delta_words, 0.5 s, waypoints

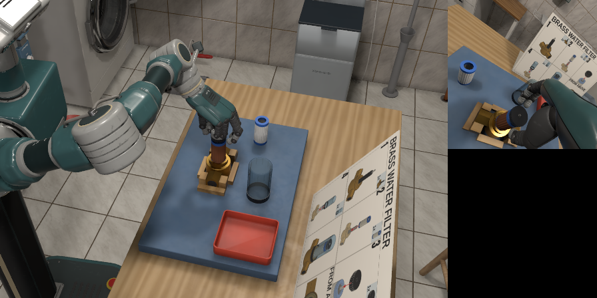R 0 894 952, 0 100 1, 93 0 -36, 47, tips 15 16 124, 24 78 125, 6 78 125, -10 40 66, -21 39 60. Camera 1061, 1 70 71, 100 -1 0

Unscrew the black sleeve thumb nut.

R down 1 away 1 cw 62 tipleft 1 close 2t500503500i500498500m500498500r500500499l500500500
